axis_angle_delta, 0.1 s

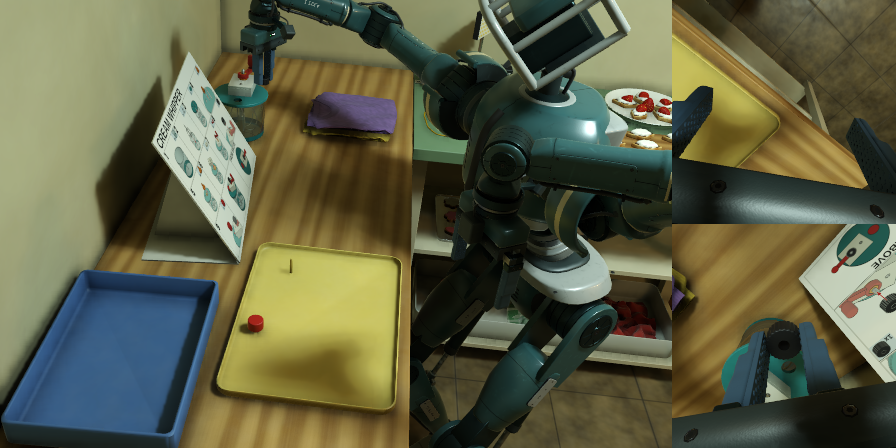R 380 -548 1064, 1 1 -100, 85 53 2, 26. L 317 270 1090, 0 0 -100, 0 100 0, 110. Base. Camera 888 940 1758, -36 -74 -57, -92 39 7

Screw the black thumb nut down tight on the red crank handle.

right position: 0.1 -6.7 0.4; rotation: -0.99 0.16 -0.03 0.7; gripper: 0.0
left position: 0.0 0.0 0.0
base: 0.0 0.0 0.0
